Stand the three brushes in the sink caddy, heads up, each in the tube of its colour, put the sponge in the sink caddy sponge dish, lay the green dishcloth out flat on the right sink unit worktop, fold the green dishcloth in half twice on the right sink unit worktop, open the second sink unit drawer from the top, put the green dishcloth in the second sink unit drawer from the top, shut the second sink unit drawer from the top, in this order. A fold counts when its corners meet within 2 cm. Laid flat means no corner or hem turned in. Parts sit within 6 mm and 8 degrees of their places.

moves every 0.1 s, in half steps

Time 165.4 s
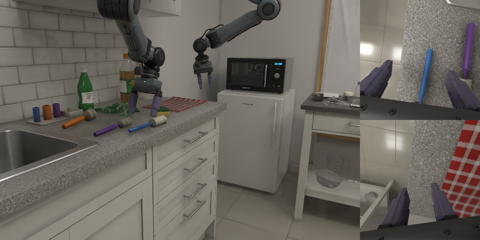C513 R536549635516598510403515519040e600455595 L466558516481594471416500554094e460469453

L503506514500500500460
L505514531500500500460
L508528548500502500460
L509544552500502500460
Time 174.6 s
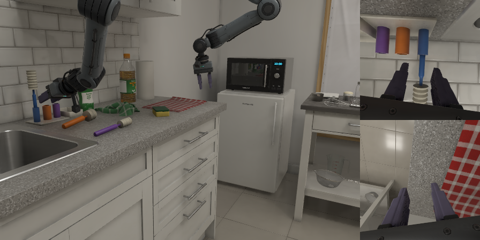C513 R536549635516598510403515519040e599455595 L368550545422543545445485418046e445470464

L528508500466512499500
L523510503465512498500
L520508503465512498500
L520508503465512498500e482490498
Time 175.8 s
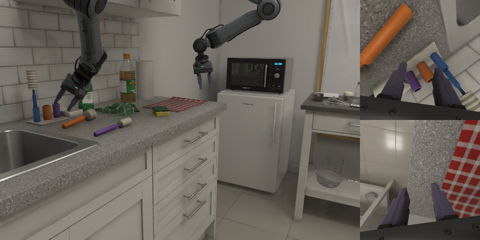C513 R536549635516598510403515519040e599454596 L382556547439577519422445471047e437464463

L521508505471518487500
L521508505472518485500
L520510503473518484500
L518510505473518481500
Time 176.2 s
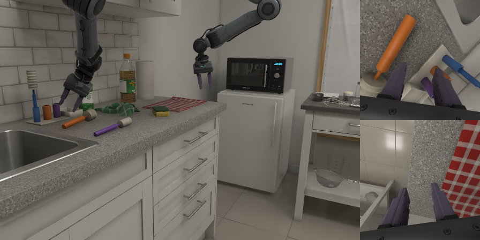C513 R536549635516598510403515519040e600454596 L387558548450586510413450494047e435465466

L517508503475518480500
L518508505476518478500
L520510503475518477500
L518510505475518477500
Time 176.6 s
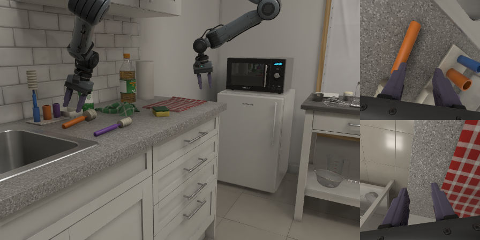C513 R536549635516598510403515519040e600454596 L391560548465594499407466515047e436468473

L518508505478518477500
L518506505478518477500
L517508503476518476500
L517508503478518477500
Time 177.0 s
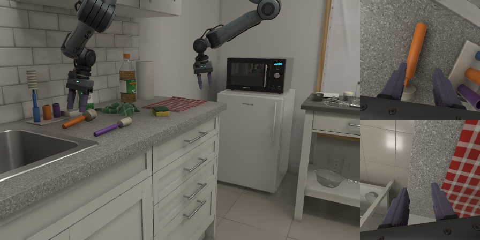C513 R536549635516598510403515519040e600454596 L395562549482597486406487532047e437473485

L517506503478516480500
L513504502483512486500
L508502503490508490500
hold
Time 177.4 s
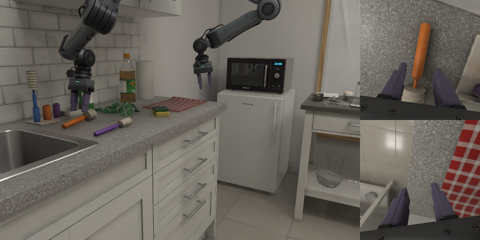C513 R536549635516598510403515519040e600454596 L397562550490597477409500541047e437474496

L501500501499500499500
L500500500
hold
L500502500500500500503
L500514500
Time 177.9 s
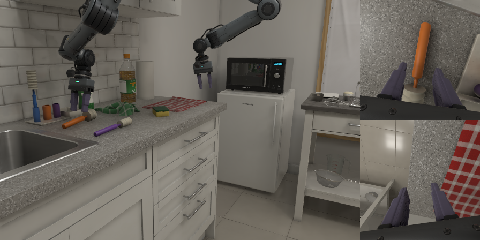C513 R536549635516598510403514519040e599454596 L397562550490597477409500541047e437474497

L501528501
L503544503
L504552504499500501500
L503540503
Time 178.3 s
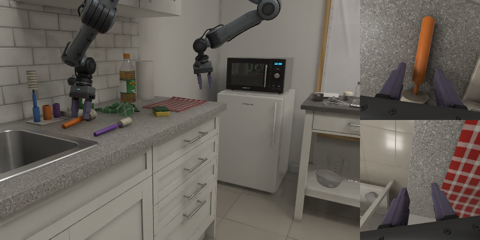C513 R536549635516598510403514519040e599454596 L398571550490597476409501541050e436473500

L501524501
L497510500
hold
L500500500
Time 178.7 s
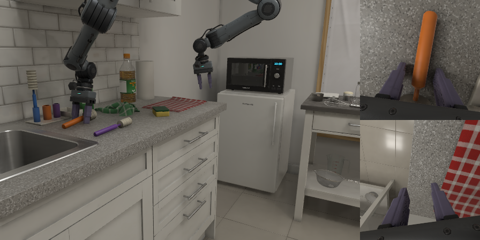C513 R536549635516598510403514519040e600454596 L398575550490597476409500541050e435473501

L501500501500500500460
L501500501500500500460
L500500500500500500460
hold
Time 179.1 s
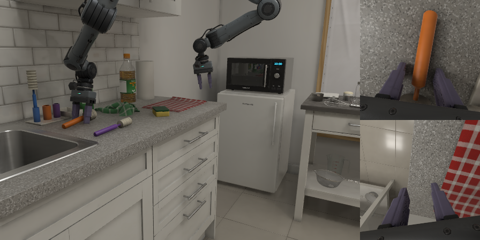C513 R536549635516598510403515519040e599454596 L398575550490597476409500541044e435473501

hold
L500500500500500500463
hold
hold
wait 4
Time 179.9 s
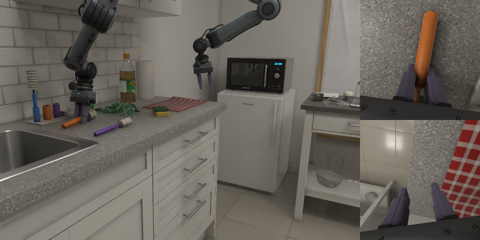C513 R536549635516598510403515519040e599454596 L398575550490597476409500541020e435473501

L500484500503500500500
L499468501
L496454501507496502500
L493444504514490503500
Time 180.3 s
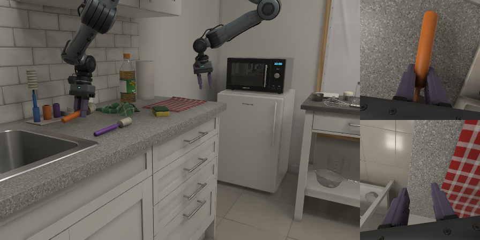C513 R536549635516598510403514519040e599454595 L397567551489598481408497539020e436473497

L489450503520484506500
L484462504524480507500
L484472507527480507500
L483478505528480509500
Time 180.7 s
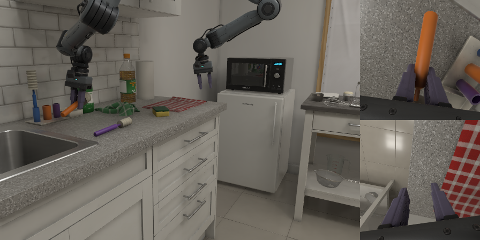C513 R536549635516598509403514519040e599455595 L394559552485599497404486523020e439474486

L483480505527478510500
L484480504527480510500
L484480507528480509500
L483482505528480509500
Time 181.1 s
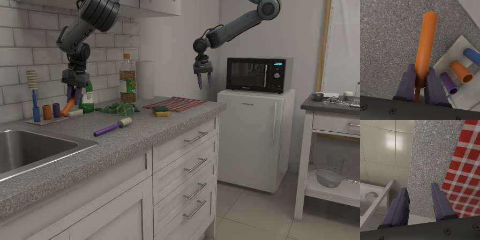C513 R536549635516598509403514519040e599455595 L390554553477596514403476503020e442473475

L484480507528480509500
L484480504527480507500
L484480504527480507500
L484480504528480509500
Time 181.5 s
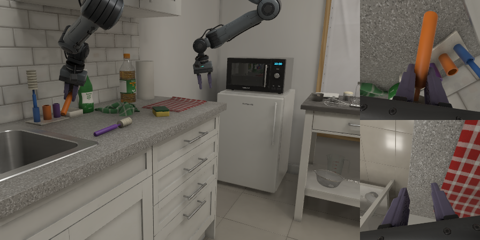C513 R536549635516598509403514519040e599455595 L387550555468590530406472483020e446472467

L484480504527478510500
L482480504527478510500
L482480504528480509500
L483478503528480509500e520498478
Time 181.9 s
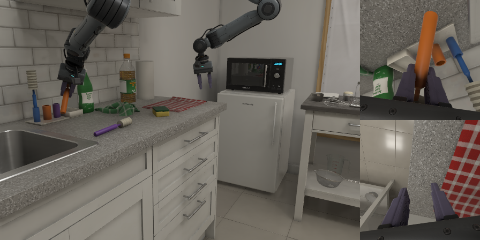C513 R536549635516598510403514519040e599454595 L383545555456580541412472462020e452471461

L484478501527480510500
L484478504527480510500
L484478504527480507500
L483478503527478507500
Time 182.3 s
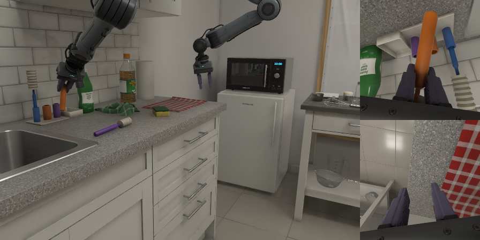C513 R536549635516598510403515519040e599455595 L379540556444567548421476443020e457472459

L482478501527478510500
L484478501527480510500
L482476501528480509500
L477476500527478507500
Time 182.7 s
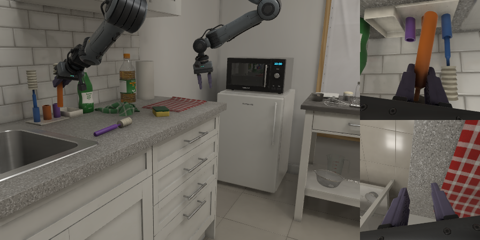C513 R536549635517598510403515519040e599455595 L375535556432553551433485427020e463474460

L475476502525478509500
L473478507525480509500
L463480511525482509500
L452482516522484509500
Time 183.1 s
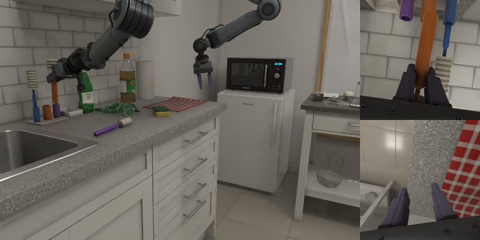C513 R536549635517598510403515519040e599455595 L368531558422538549446496416020e467478467

L446490525514488506500
L447498529507494502500
L457502525503498500500
L473502515
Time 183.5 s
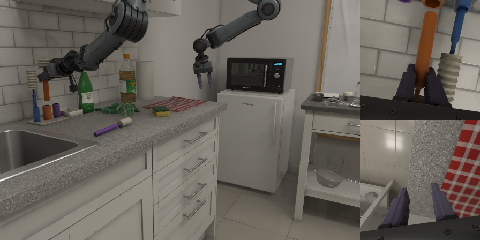C513 R536549635516598510403514519040e600455595 L357530563419534547449500414020e462480477

L487502507
hold
hold
hold
L500506500
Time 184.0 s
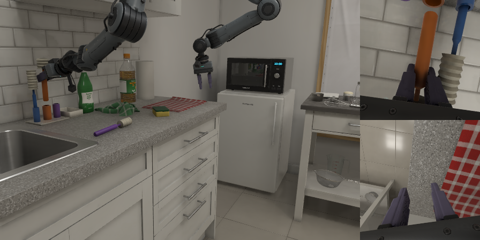C513 R536549635516598510403515519040e599455595 L356530564419534547449500414020e461481478

L497512500
L499520501501498499500
L499524501
L499528501
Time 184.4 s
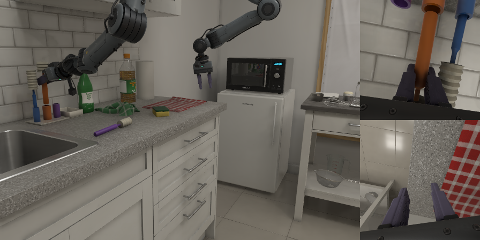C513 R536549635516598510403515519040e599455595 L356534564419534547450500413020e461481481

L499530499499500499500
L500534500
L500540500
L500544500
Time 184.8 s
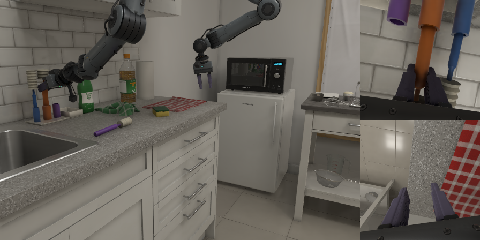C513 R536549635516598510403515519040e599455595 L356542564419535547450500413020e460482485

L500542500
L501532501
L500520500
L501510499
